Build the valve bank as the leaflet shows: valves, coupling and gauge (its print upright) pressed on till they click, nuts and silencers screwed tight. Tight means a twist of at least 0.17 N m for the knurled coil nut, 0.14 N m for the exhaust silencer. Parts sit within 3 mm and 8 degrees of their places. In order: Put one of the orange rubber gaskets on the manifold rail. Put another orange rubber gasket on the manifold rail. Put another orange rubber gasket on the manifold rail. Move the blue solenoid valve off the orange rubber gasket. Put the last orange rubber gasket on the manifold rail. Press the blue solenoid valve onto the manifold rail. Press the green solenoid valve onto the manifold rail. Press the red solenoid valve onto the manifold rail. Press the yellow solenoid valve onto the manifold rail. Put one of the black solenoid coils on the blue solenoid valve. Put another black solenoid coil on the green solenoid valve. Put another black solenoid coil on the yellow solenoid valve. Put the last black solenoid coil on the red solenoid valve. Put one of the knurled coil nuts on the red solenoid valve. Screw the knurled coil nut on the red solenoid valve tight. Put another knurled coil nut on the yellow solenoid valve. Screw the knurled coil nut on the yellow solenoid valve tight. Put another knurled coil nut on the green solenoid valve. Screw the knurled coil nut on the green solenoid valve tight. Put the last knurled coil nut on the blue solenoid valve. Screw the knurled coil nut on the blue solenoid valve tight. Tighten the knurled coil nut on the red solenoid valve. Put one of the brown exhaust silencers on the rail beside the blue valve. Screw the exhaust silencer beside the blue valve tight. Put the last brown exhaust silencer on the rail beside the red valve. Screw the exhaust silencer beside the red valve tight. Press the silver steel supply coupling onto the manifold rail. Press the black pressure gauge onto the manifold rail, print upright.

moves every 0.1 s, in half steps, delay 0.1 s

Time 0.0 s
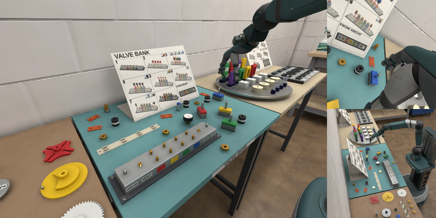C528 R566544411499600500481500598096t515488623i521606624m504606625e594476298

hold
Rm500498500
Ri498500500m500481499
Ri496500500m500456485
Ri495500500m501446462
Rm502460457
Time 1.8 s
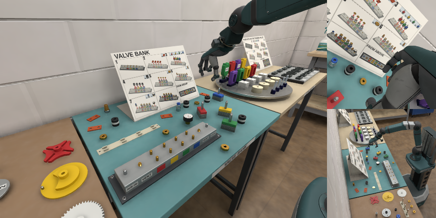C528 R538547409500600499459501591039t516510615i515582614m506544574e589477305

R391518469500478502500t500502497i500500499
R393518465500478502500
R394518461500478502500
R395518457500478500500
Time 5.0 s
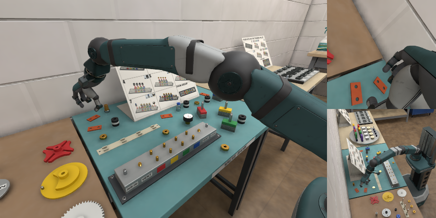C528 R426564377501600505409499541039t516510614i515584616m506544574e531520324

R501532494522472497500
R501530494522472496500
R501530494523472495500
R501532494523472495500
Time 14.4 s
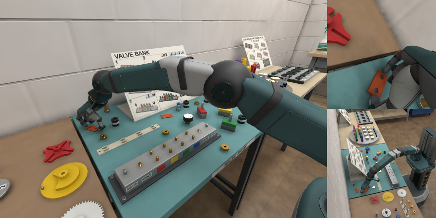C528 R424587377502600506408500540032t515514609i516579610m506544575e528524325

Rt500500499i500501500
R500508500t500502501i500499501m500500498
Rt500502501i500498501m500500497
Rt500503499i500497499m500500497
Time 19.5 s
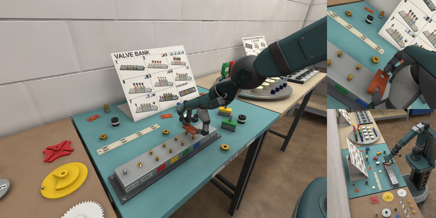C528 R518571350488599491439500579029t516517607i516578607m506544567e602476284

R496520501
R498516500
R500516498
R500516500
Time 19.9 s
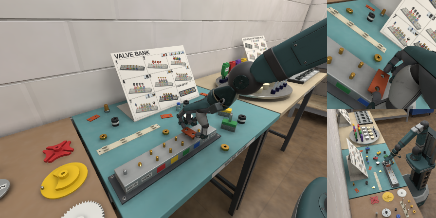C528 R517575350488599491439500579029t516517607i516578607m506544567e600475286

R500516500
R500520500
hold
hold
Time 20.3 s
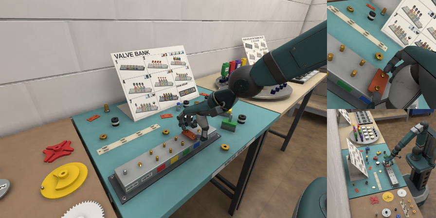C528 R517578350488599491439500579029t516517607i516578607m506544567e598475287

hold
Rm500500499
R500498500t500501500i500499500m500500499
R500494500t500499500i500501501m500500501
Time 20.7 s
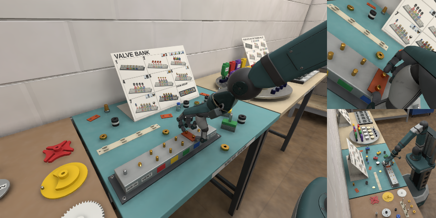C528 R517578350488599491439500579029t516517607i516578608m506544566e598475287

R500492500t499496502i499503504m500500501
R500490500t499495504i499505507
R498484500t499496504i500503504m500500503
R496468503t500498503m500500505
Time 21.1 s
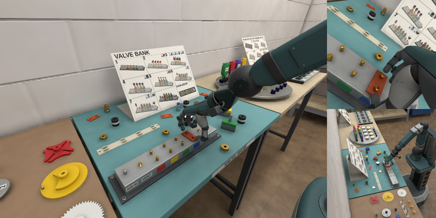C528 R517576350488599491439500579036t515512611i515583614m506544568e599475286

R493450504500498500500t500499502m500500505
R484428503m500500504
R475414499500494500500
R462410485500490500500
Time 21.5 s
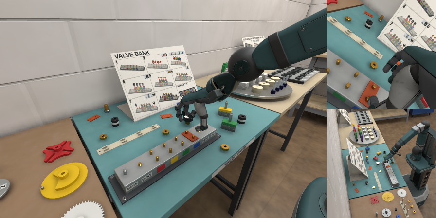C528 R514562351488599491438500578037t515511613i515582613m506544574e603476283

R449416472500486500500
R435434454500480500500
R427454442500476500500
R424474428498474500500
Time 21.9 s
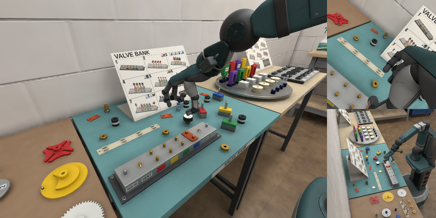C528 R504549345490599490429500571037t515511613i516582613m506544574e604476283

R424488420498474500500
R429496413498474500500
R433500406500472500500
R441502402500472502500
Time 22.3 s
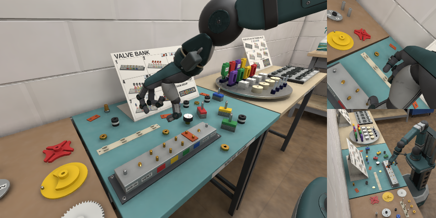C528 R489546327493599488416500555037t515511613i516582613m506544574e599475288

R446502397498474502500
R450500396498474502500
R455502393498474500500
R459502392498474500500
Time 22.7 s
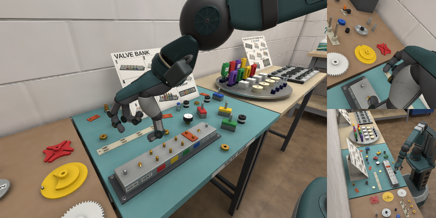C528 R479546308495599487408500538037t515511613i516582613m506544574e594475289

R465502389498474500500
R470502388498474500500
R474502387498476500500
R480502386498476502500
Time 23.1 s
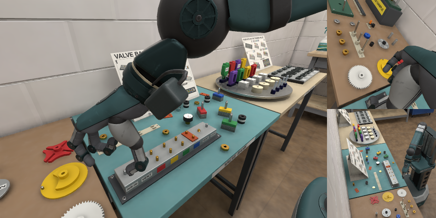C528 R472546286497599486402501522037t515511613i516582613m506544574e589476289

R485502387498476502500
R492502385500476500500
R496502384500476500500
R505506385498476500500
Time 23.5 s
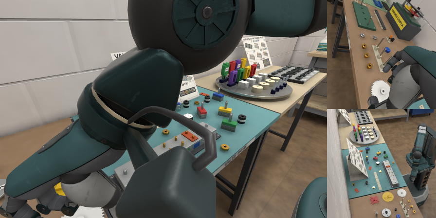C528 R470546265500599486400500505037t515511613i516582613m506544574e585476287

R511510385498476500500
R514520389498476500500
R512532393498478500500
R511552408498482500500
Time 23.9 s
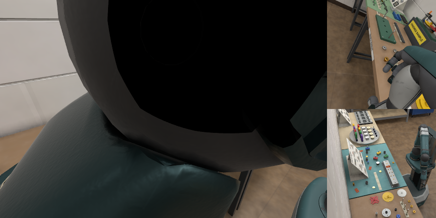C528 R472549246501599486400500490037t515511613i516582613m506544574e583477285

R511568424498486500500
R509574453500490500500
R505566476
R504540491
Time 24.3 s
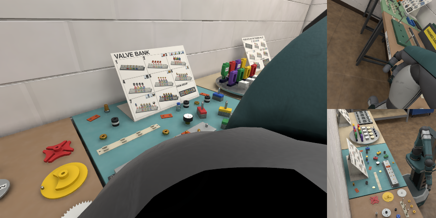C528 R473563233503599486402500481037t515511613i516582613m506544574e576478280

R501514496
hold
hold
B500500499
B496500493
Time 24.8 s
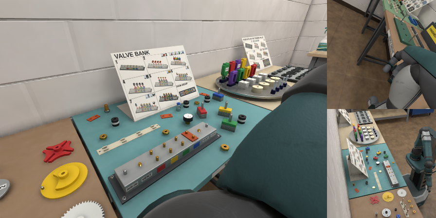C528 R473565233503599486402500481037t515511613i516582613m506544574e575479280

B488500480
R502500500 B479501465
R502500502 B471501451
B465502440
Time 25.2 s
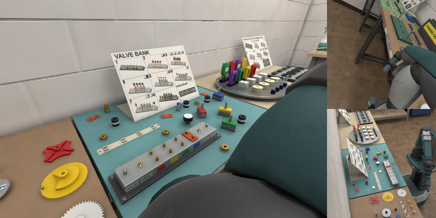C528 R474565237502599486401500486037t515511613i516582613m506544574e578479278

B459502432
R500498500 B456503425
B454503422
B454503421
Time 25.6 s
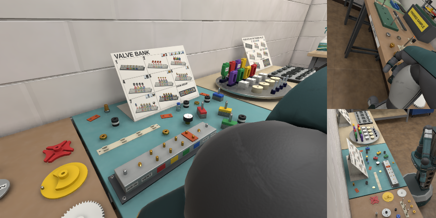C528 R479565250499599486400500505037t515511613i516582613m506544574e589479272

R500500502 B455503425
B459503431
B464502440
R500500500 B471502453
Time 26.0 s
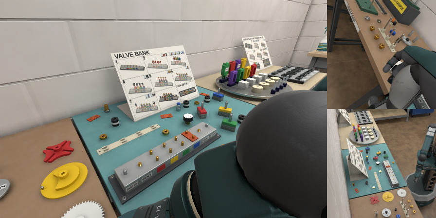C528 R488565265496599486404500526037t515511613i516582613m506544574e600478262

B479501465
R498500500 B487501479
B497500491
R500502498 B510500492
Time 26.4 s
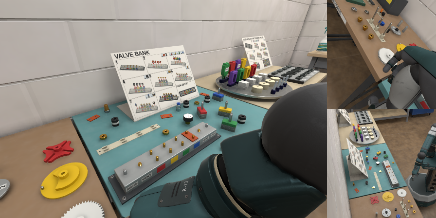C528 R493565270495599487407500536037t515511613i516582613m506544574e604478256

B526500485
B541500474
R499500504 B552499465
B559498459
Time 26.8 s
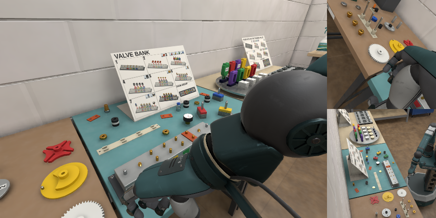C528 R493565284494599487408500540037t515511613i516582613m506544574e603478265

R500498502 B563498457
B563498459
B558498462
B550498467
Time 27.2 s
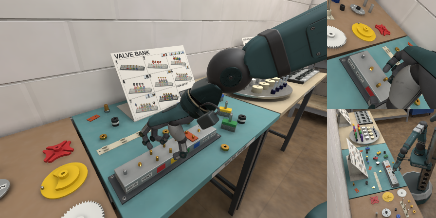C528 R495565324493599487413500550037t515511613i516582613m506544574e602478293

B538499476
B523500487
R501500494
B501500499
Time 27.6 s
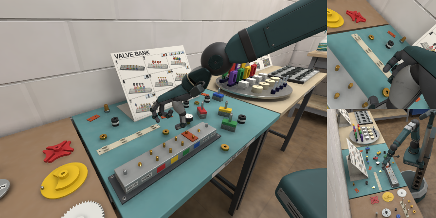C528 R499565351492599488418500557037t515511613i516582613m506544574e603478311

B500500500
B502500500
B504500499
B505500498
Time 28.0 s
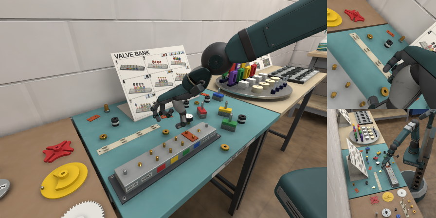C528 R499565351492599488418500557037t515511613i516582613m506544574e603478311

B505500496
B506500495
B507500495
B508500495
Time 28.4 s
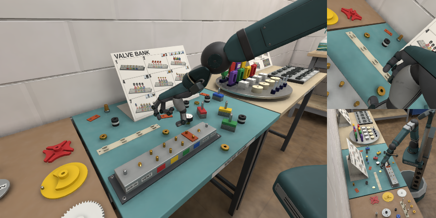C528 R499565354492599488418500557037t515511613i516582613m506544574e604478314

B509500494
B510500494
B510500493
B510500493
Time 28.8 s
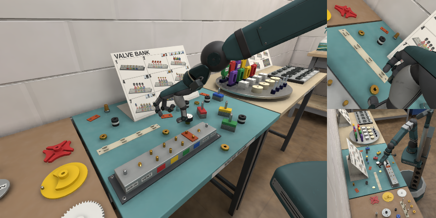C528 R500565359492599488419500559037t515511613i516582613m506544574e604478318

B510500493
B511500493
B511500493
B512500492
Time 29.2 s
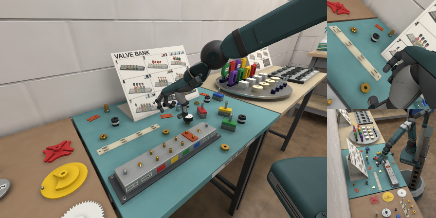C528 R502565367491599488420500560037t515511613i516582613m506544574e605478323

B512500492
B512500492
B511500493
B511500493
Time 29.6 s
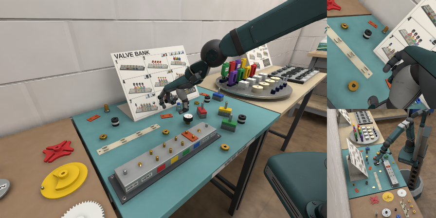C528 R504565373491599488421500562037t515511613i516582613m506544574e606478327

B511500493
B510500493
B510500494
B509500494
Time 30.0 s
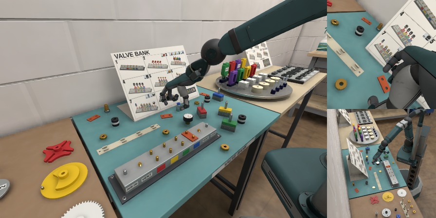C528 R505565380491599489423500563037t515511613i516582613m506544574e606478332

B509500494
B508500495
B508500496
B507500496
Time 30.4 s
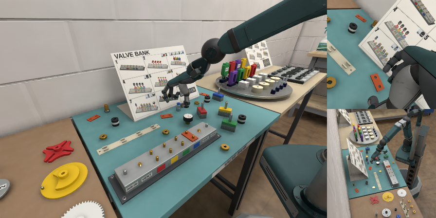C528 R507565386491599489424500565037t515511613i516582613m506544574e607478336

B506500496
B505500497
B504500498
B503500498
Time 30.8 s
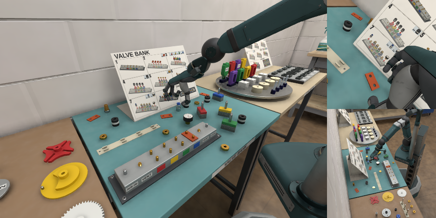C528 R508565390491599489424500566037t515511613i516582613m506544574e608478339

hold
hold
hold
hold
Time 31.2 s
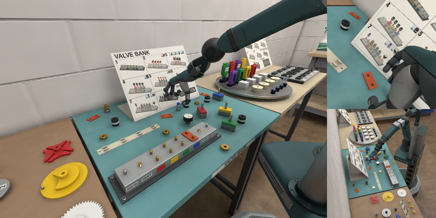C528 R509565391490599489425500566037t515511613i516582613m506544574e608478340

hold
hold
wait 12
R498498500506492499500t500499501i499502502
R495496503509486496500t500498502
